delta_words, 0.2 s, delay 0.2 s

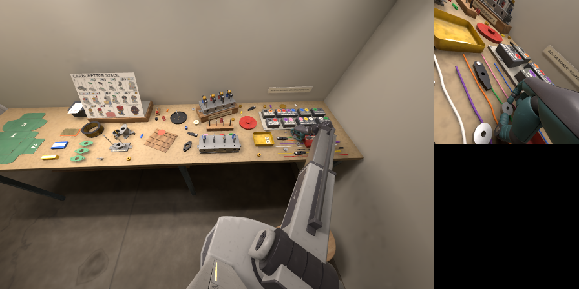R 561 829 645, -2 100 -1, -47 0 88, 5, tips 18 29 104, 18 66 105, 7 32 73, -8 28 66, -17 31 58. Base. Camera 1678, 0 82 58, 100 0 0

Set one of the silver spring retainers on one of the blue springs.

R left 11 up 62 near 1 ccw 2 close 5t500503499i501494497m500501497r500500497l500500501
